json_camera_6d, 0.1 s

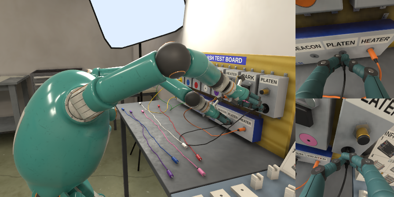R 444 34 845, 83 47 29, 39 -13 -91, 0, tips 0 -6 143, 12 0 144, -12 17 147. L 395 116 1031, 81 48 34, 19 34 -92, 0, tips 0 6 144, 12 2 144, -12 -15 148. Base. Camera 462, -2 -97 -25
{"right": {"position": [0.444, 0.034, 0.845], "rotation": [0.390, -0.873, 0.294, 0.388, -0.134, -0.912], "gripper": 0.000, "thumb": [0.000, -0.006, 0.143], "index": [0.012, 0.000, 0.144], "middle": [-0.012, 0.017, 0.147]}, "left": {"position": [0.395, 0.116, 1.031], "rotation": [0.563, -0.806, -0.184, 0.186, 0.340, -0.922], "gripper": 0.000, "thumb": [0.000, 0.006, 0.144], "index": [0.012, 0.002, 0.144], "middle": [-0.012, -0.015, 0.148]}, "base": [0.000, 0.000, 0.000]}

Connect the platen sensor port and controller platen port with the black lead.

{"right": {"position": [0.450, 0.034, 0.846], "rotation": [0.388, -0.873, 0.294, 0.389, -0.134, -0.912], "gripper": 0.000, "thumb": [0.000, 0.006, 0.137], "index": [0.012, -0.005, 0.141], "middle": [-0.012, 0.001, 0.142]}, "left": {"position": [0.401, 0.115, 1.035], "rotation": [0.561, -0.809, -0.176, 0.193, 0.334, -0.922], "gripper": 0.000, "thumb": [0.000, -0.008, 0.136], "index": [0.012, 0.011, 0.139], "middle": [-0.012, 0.005, 0.139]}, "base": [0.000, 0.000, 0.000]}
